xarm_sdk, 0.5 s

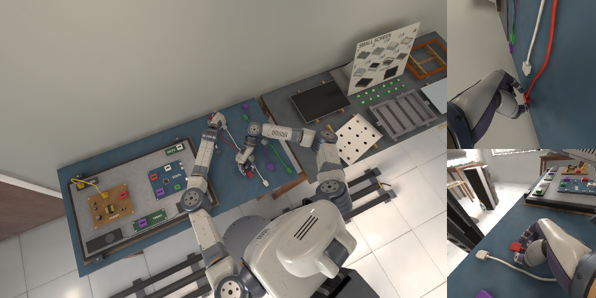R 364 -164 19, -66 8 -75, 13 99 0, 15, tips 15 26 124, 15 68 125, 6 44 74, -10 40 66, -22 39 60. L 707 -206 18, 75 -9 -66, 11 99 0, 15, tips 15 -26 124, 15 -69 126, 6 -44 74, -10 -40 66, -22 -39 60. Base. Camera 227 182 1166, 25 -26 -93, -64 -77 4
right.set_servo_cartesian([363.9, -163.8, 19.0, 180.0, -41.5, 172.8])
right.set_gripper_position(132)
right.move_thumb(15.1, 25.7, 124.1)
right.move_index(15.1, 67.8, 125.3)
right.move_middle(6.4, 43.6, 74.1)
right.move_ring(-9.8, 40.0, 65.7)
right.move_little(-21.6, 39.0, 59.6)
left.set_servo_cartesian([706.8, -206.1, 18.2, -179.9, 49.0, 173.5])
left.set_gripper_position(133)
left.move_thumb(14.7, -26.1, 124.2)
left.move_index(15.0, -68.7, 125.7)
left.move_middle(6.1, -43.5, 73.7)
left.move_ring(-9.8, -40.0, 66.0)
left.move_little(-21.6, -39.3, 59.5)
base.move(0.0, 0.0, 0.0)

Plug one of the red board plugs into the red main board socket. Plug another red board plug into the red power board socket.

right.set_servo_cartesian([363.8, -163.4, 13.8, 180.0, -41.6, 172.8])
right.set_gripper_position(0)
right.move_thumb(14.9, 33.2, 123.3)
right.move_index(15.5, 60.4, 124.6)
right.move_middle(6.4, 43.6, 74.4)
right.move_ring(-9.8, 40.1, 66.0)
right.move_little(-21.4, 39.0, 59.9)
left.set_servo_cartesian([706.4, -206.5, 13.3, -179.8, 49.0, 173.5])
left.set_gripper_position(0)
left.move_thumb(15.8, -38.1, 122.2)
left.move_index(16.5, -54.7, 123.5)
left.move_middle(5.8, -43.8, 73.3)
left.move_ring(-9.8, -40.1, 64.2)
left.move_little(-21.1, -39.3, 58.8)
